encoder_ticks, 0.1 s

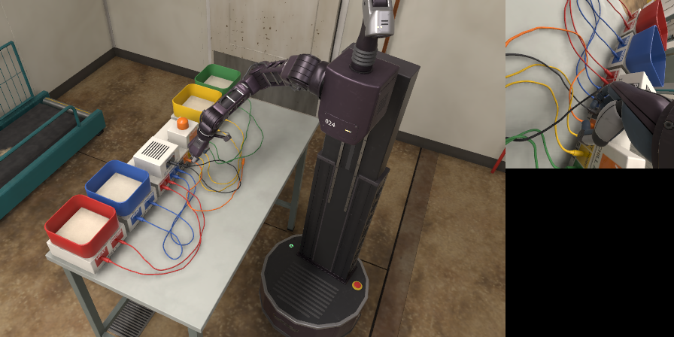R joints -43 48 26 107 36 -63 2, 227 -487 99, -39 -25 -89, 92 -14 -36, 14, tips 14 21 91, 14 58 91, 6 37 62, -8 34 55, -18 33 50. Torso joints 839. Base. Camera 1134 376 1262, -59 -40 -70, -59 80 4
1563,2595,2343,3267,2457,1328,2072,14,14,21,91,14,58,91,6,37,62,-8,34,55,-18,33,50,839,0,0,2048

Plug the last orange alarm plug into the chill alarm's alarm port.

1533,2485,2370,3358,2315,1252,2221,14,14,21,91,14,58,91,6,37,62,-8,34,56,-18,33,49,839,0,0,2048
